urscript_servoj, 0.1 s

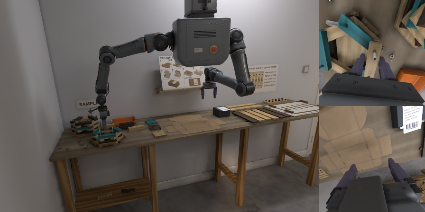R joints -25 8 -15 134 2 -108 15, 263 -184 229, 0 0 -100, 0 -100 0, 94. L joints 11 83 -69 73 -33 8 -1, 203 671 86, 0 0 -100, 99 11 0, 42. Torso joints 771. Base. Camera -1219 447 620, 95 -14 -28, -15 -99 -5
servoj([-0.4367, 0.1425, -0.2660, 2.3432, 0.0424, -1.8859, 0.2605]) # right
rq_move(0) # right
servoj([0.1921, 1.4436, -1.2019, 1.2655, -0.5678, 0.1380, -0.0234]) # left
rq_move(141) # left
set_torso([0.771])
set_base([0.000, 0.000, 0.0000])

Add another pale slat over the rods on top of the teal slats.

servoj([-0.4363, 0.1425, -0.2670, 2.3426, 0.0421, -1.8853, 0.2616]) # right
servoj([0.1908, 1.4642, -1.1991, 1.2885, -0.5701, 0.1385, -0.0159]) # left
set_base([0.000, 0.000, 0.0001])
